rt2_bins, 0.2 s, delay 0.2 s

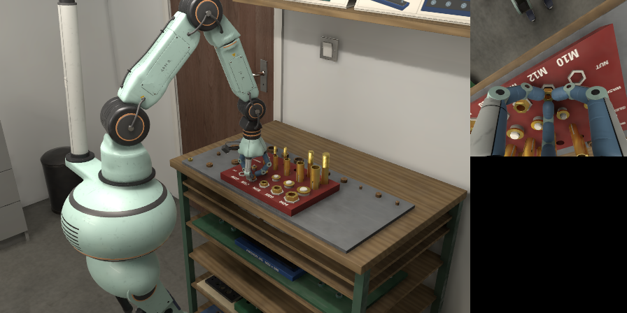R 380 -105 873, 1 0 -100, 86 51 1, 14, tips 0 -16 132, 12 7 132, -13 7 132. Base. Camera -628 -1214 1681, 58 69 -44, 76 -65 -3

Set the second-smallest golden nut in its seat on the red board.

0 127 129 126 128 128 128 255 128 128 128 128 128 128 128 128 128 128 128 128
